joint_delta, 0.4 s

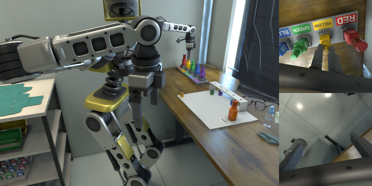R joints 33 101 -15 128 -71 99 -146, 281 -373 286, 0 0 -100, 0 100 0, 110. L joints 96 101 -110 57 97 -78 -33, 202 728 115, 1 0 -100, -21 98 0, 13. Torso joints 386. Base. Camera 451 -810 569, -36 82 -44, 92 38 -3

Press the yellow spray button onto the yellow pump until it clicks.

R498497509498502507502500 L525506495513477486512514 T498 B500500500
